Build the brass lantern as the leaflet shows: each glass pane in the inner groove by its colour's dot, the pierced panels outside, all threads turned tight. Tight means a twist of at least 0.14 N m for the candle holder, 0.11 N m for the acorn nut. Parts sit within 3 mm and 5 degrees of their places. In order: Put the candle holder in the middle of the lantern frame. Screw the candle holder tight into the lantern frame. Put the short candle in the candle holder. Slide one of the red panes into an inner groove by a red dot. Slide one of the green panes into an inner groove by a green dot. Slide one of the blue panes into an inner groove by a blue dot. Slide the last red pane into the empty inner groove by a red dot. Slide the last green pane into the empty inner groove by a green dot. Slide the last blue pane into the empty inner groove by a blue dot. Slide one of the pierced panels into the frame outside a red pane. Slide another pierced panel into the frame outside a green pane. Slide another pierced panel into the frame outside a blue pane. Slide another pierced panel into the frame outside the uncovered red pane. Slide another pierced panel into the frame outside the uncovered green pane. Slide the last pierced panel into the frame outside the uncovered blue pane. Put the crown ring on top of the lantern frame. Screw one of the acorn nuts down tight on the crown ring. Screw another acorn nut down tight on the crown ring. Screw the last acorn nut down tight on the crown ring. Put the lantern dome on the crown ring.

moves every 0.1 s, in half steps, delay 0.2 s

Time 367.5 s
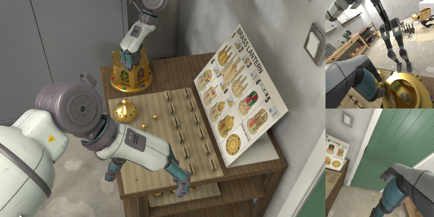C549 R493671352500600500599500486119t521486652i530630654m506630655e395632266 L478743516501600499554500584006t521461653i524424655m509446593e402647576

L500500500500504502500t500501500i500501500
L500502500500510500500t501493498i501508497m500500498
L500502500500522500500t502485495i503515494m500501496
L500500500500534500500t502480494i503520493
L500500500500548500500m500500496e535494469
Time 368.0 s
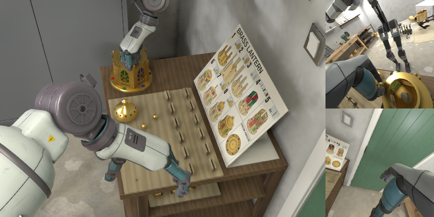C549 R493671352500600500599500486119t521486652i530630654m506630655e395632266 L478743516501600499561500579003t521460652i524427654m509446591e404648574

L500500500500564500500m500500496
L500500498502584500500m500500496e550488451
L500500498502594500500i504520492m500500496
L500500500502572502500e536484463
L500500500502544502500t499482494m500500496
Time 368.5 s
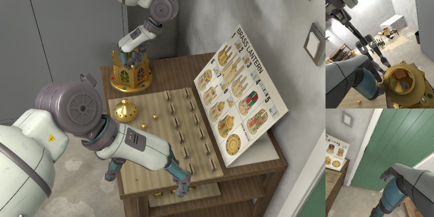C549 R493671352500600500599500486119t521486652i530630654m506630655e395632266 L478743516501600498597499525002t524458653i524427655m509446584e415646564

L500500500502530500500
L498500500502524500500t498482494m500499497
L500500500502514500500
hold
hold
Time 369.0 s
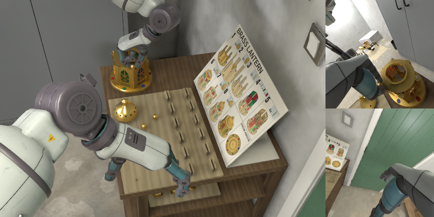C549 R493671352500600500599500486119t521486652i530630654m506630655e395632266 L478743516501600499600499496002t524459653i525427654m509445580e418644561

L500498498500498500500t498486496i501514495m500499499
L500496498500496500500t499495499i500505499m500500499
L502494498500488500500t500501500i501500500m500501500
L502492498500478500500i501499500m500501501
L500494498500462500500t500501500e488502512
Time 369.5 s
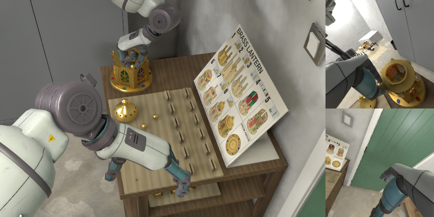C549 R493671352500600500599500486119t521486652i530630654m506630655e395632266 L478742516501600499600499503004t524460653i525426655m509445579e418645561

L500500500500444500500t500501500i500499500
L500502502498420500500t500503500i499497500e464512537
L500504502498406500500t500502500
L501500504498422500500i499497500m500500503e451508545
L498500502498446498500t499501500m500500507
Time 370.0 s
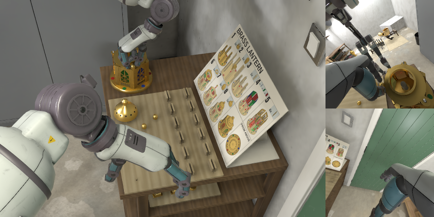C549 R494671352500600500599500486119t521486652i530630654m506630655e395632266 L478742515500600500582499557007t524462653i525423655m509445580e410647568

L500500500498458498500t498502500i499498500m500501509
L500504500498464500500m500500506
L500504500498478500500i499499500m500500505e484500515
hold
Lm500500503
